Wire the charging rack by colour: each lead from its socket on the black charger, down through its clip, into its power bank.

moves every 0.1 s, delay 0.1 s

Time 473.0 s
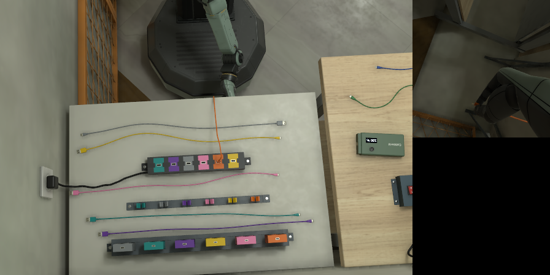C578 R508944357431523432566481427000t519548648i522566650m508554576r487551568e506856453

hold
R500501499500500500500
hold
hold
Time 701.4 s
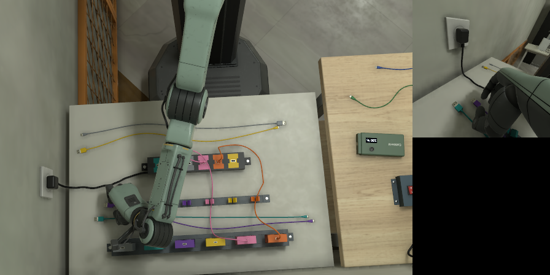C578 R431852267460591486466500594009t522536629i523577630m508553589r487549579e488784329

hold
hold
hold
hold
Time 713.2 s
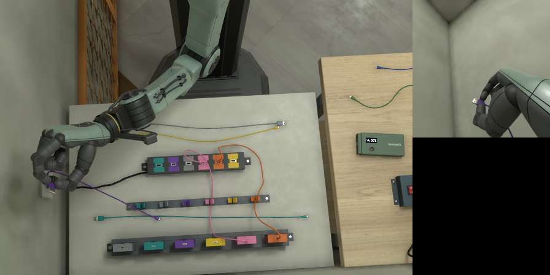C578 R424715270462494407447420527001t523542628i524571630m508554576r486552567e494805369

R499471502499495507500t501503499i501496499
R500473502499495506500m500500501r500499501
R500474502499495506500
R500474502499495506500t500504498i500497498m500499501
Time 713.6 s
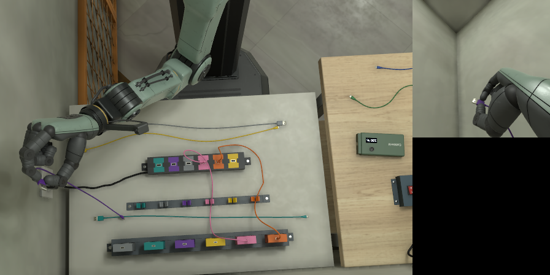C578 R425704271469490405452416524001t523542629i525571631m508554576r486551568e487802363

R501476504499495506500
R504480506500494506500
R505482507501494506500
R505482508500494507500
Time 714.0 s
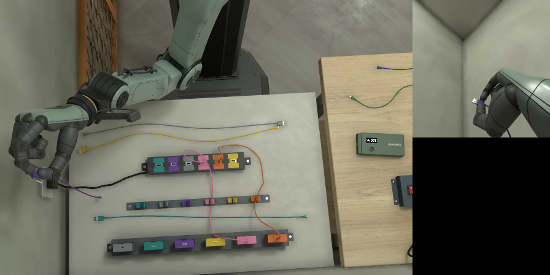C578 R426693273480488403459411520001t523542628i524571631m508554576r486551568e481800360

R506482508500494507500
R507484509501494507500
R508486510501493507500
R506491507501495505500
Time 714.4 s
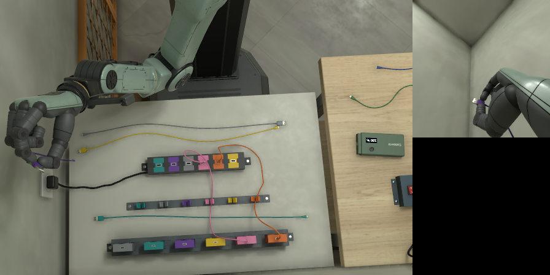C578 R430687277490487401467407515001t523542628i524571631m508554576r486551568e474798359

R503496503
hold
hold
hold
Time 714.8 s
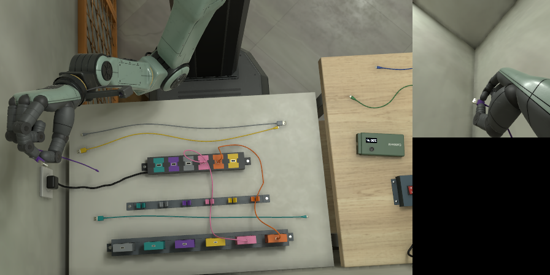C578 R430686278491488401468406515001t523542628i524571631m508554576r486551568e473797359

hold
hold
hold
B495500500
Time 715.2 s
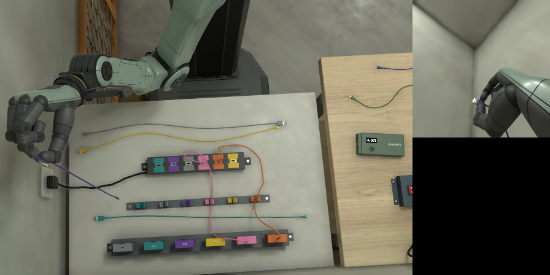C578 R430686278491488401468406515001t523542628i524571631m508554576r486551568e473797359

B484500500
R500499503 B471500500
B461500500
B453500500
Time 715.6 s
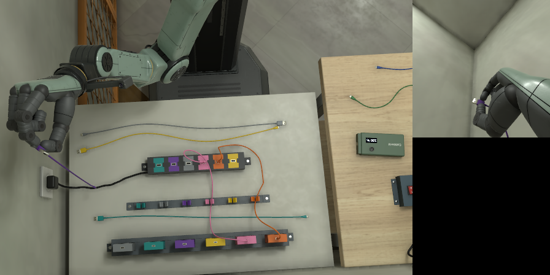C578 R430687288491488401468406515001t523542628i524571631m508554576r486551568e473797370

B448500500
B447500499
B450500499
B457500500
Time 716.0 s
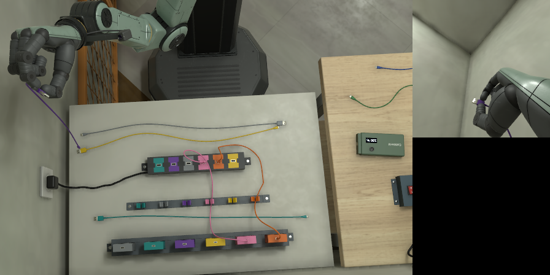C578 R428686312491488401468406515001t523542628i524571631m508554576r486551568e472798393

B465500500
B476500500
B489500500
hold
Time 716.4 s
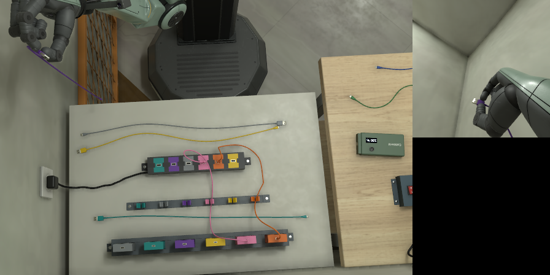C578 R428686325491487401468407515001t523542628i524571631m508554576r486551568e471797404

hold
hold
hold
hold
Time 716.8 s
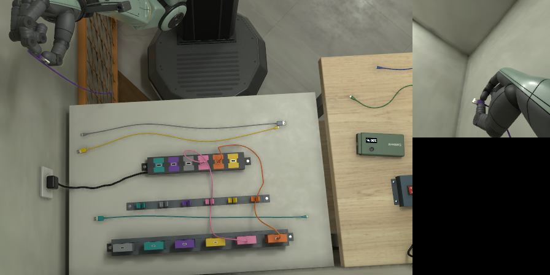C578 R428686323491488401468406515001t523542628i524571631m508554576r486551568e471797404

hold
hold
hold
hold
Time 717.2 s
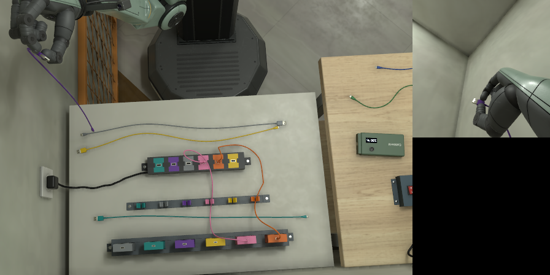C578 R428686323491488401468406515001t523542628i524571631m508554576r486551568e471797404

hold
R506499507500498504500
R512499512500495508500
R516499517500494510500
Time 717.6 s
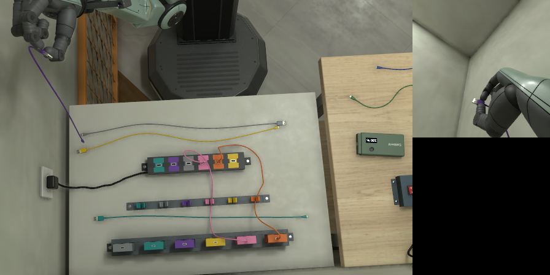C578 R431686325495487401473405514001t523542628i524571631m508554576r486551568e471798406

R518500521499493511500t501505498i501496498
R519500522499493512500i501495498
R519501523499493513500t501507497i501494497
R521504526497492513500t501508496i501493496
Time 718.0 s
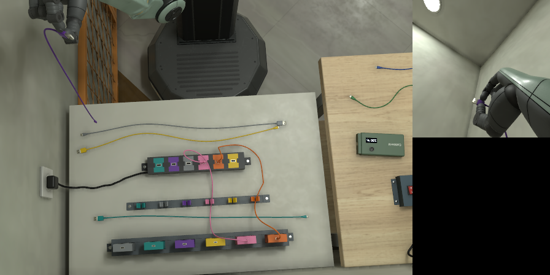C578 R439686335506486401489401513001t523542628i524571631m508554576r486551568e470799411

R522506528496492513500t501509496i501492496m500500499
R523508529496493514500
R525512531495493516500
R526516533493492517500
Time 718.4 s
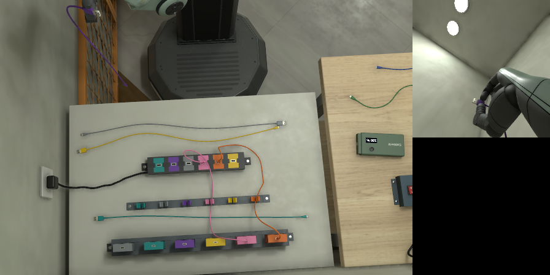C578 R451690348519483403509402519001t523542628i524571631m508554576r486551568e473801417

R527521534492492518500
R529528536491493521500
R529535535491495522500
R526540532492496521500
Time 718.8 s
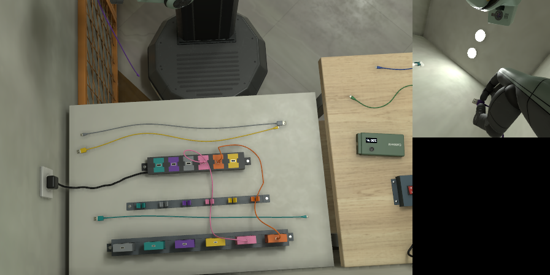C578 R463702364533478408535413533001t523542628i524571631m508554576r486551568e482804425

R521544523497498518500
R514547512503501515500
R509550504509503514500
R506552500513505513500
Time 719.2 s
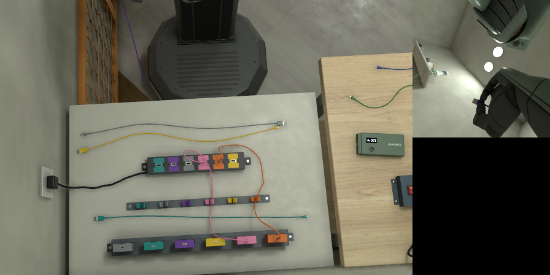C578 R471726371534491406558424529001t523542628i524571631m508554576r486551568e492806430

R504553499513506511500
R504552498513505511500
R504553494513505511500
R503554488511504511500
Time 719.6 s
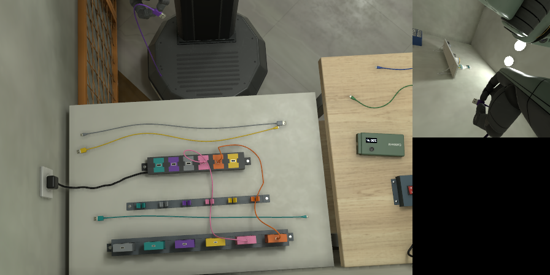C578 R472747370526510404570429512001t523542628i524571631m508554576r486551568e503807432

R502555482508502512500
R502556477507501512500
R502556473506500512500
R501555470505499512500
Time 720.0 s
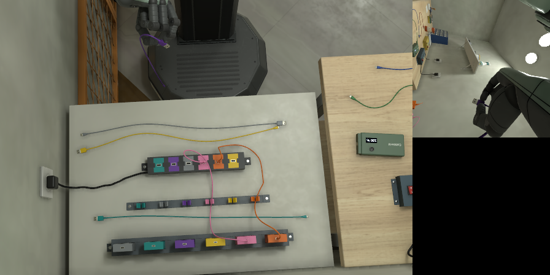C578 R473773360521523405581442504001t523542628i524571631m508554576r486551568e509807434

R501554466504500513500
R501552462504500514500
R501548458503500514500
R502544454502499515500
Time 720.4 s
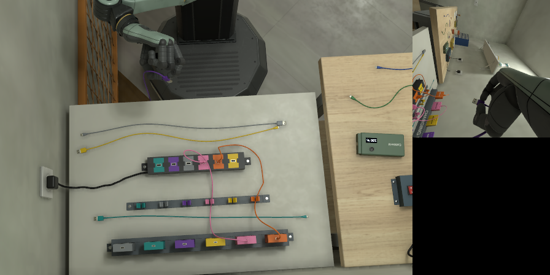C578 R473797343517531407591459503001t523542628i524571631m508554576r486551568e507807434

R502541451502499516500
R502540449502499517500
R502539448502499517500
R501537447501500517500
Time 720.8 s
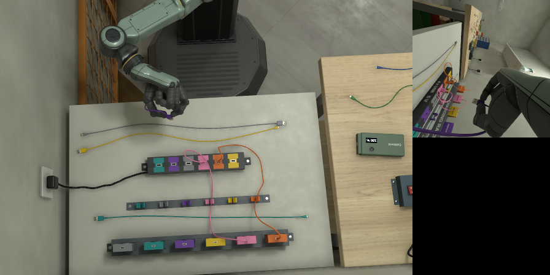C578 R474816321512537408598482505001t523542628i524571631m508554576r486551568e499807428

R501536450501500516500
R502535455501500514500
R501532465500500510500
R500528476500500506500
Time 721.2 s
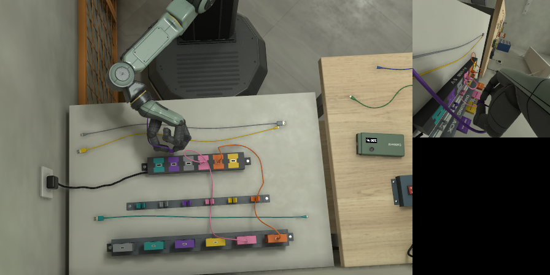C578 R475834301505540408600503507001t523542628i524571631m508554576r486551568e493806419

R500522486
R500514492500501501500
R500507497
Rt500507497r500501499
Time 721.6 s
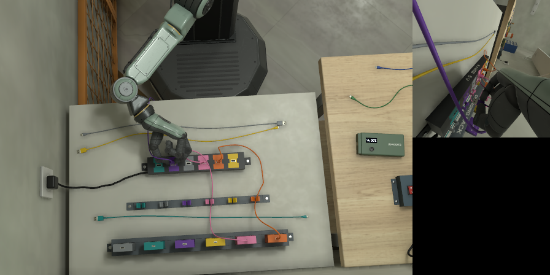C578 R475839298504540408600505506001t523542628i524571631m508554576r486551568e492805416

Rt500505498i501495498
Rt500504498i501496498
R500500499m500500501r500499501
hold
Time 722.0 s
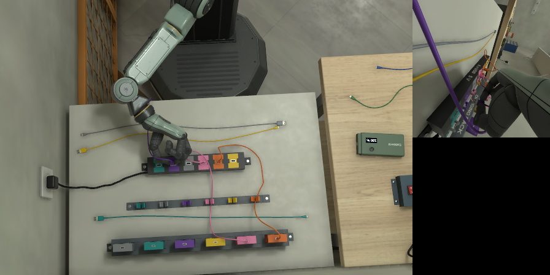C578 R475839298504540408600505506001t522542628i524571631m508554576r486552567e492805416

hold
hold
hold
hold
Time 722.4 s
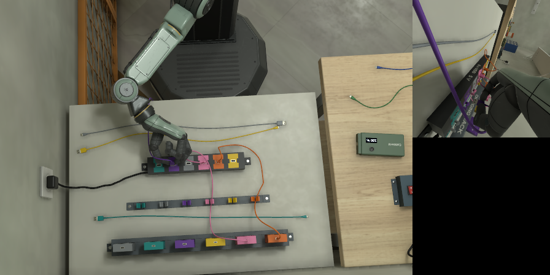C578 R475839298504540408600505506001t522542628i524571631m508554576r486551568e492805416

hold
hold
hold
hold
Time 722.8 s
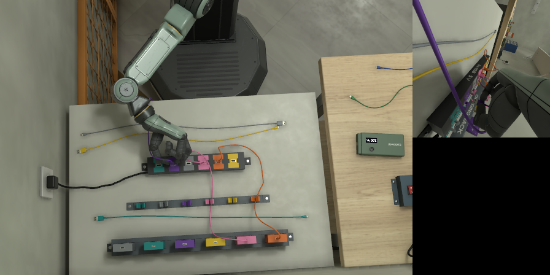C578 R475839298504540408600505506001t522542628i524571631m508554576r486551568e492805416

hold
hold
hold
hold
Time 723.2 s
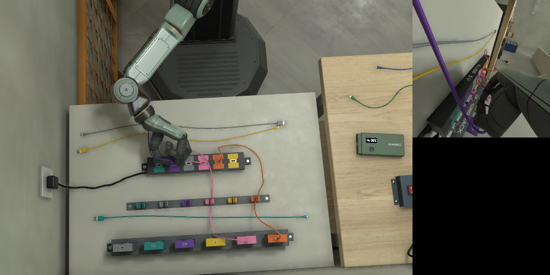C578 R475839298504540408600505506001t522542628i524571631m508554576r486551568e492805416

hold
hold
hold
R500502501503500500500
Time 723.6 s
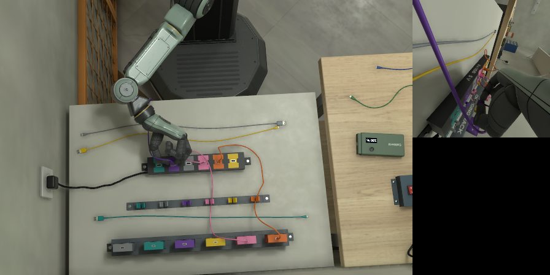C578 R475840298504540409600505506001t522542628i524571631m508554576r486551568e492805416

R500504501505500499500
R501506501507499499500
R501508502508499499500
R501506501
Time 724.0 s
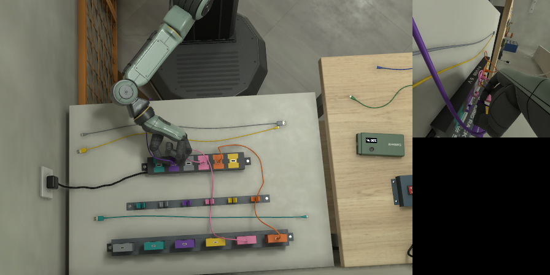C578 R475843298505549413600502507001t522542628i524571631m508554576r486551568e491805414

R500504500502500499500
R500502500
hold
hold
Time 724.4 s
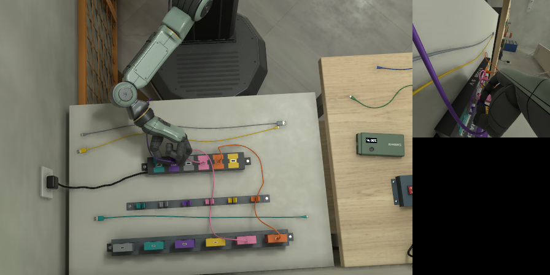C578 R475844298506550414600501507001t522542628i524571631m508554576r486551568e490804414

hold
hold
hold
R500501500500499501500
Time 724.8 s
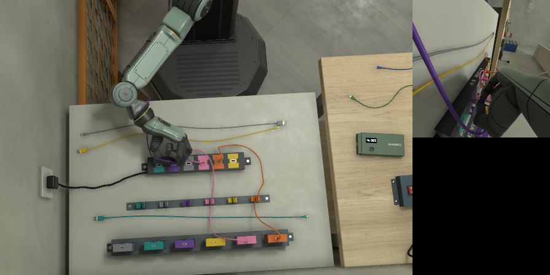C578 R475844299506550414600502507001t522542628i524571631m508554576r486551568e490804414

R501501501501499501500
R501501500
R500502500
R500503500
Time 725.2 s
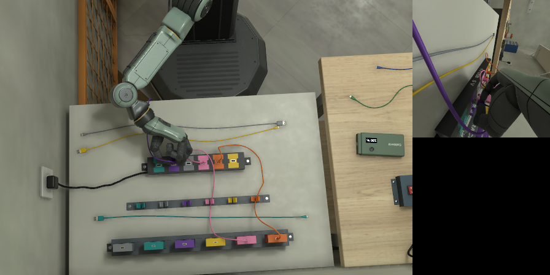C578 R476845299506551414600502508001t522542628i524571631m508554576r486551568e490804413

R500502500
R500502500
hold
hold
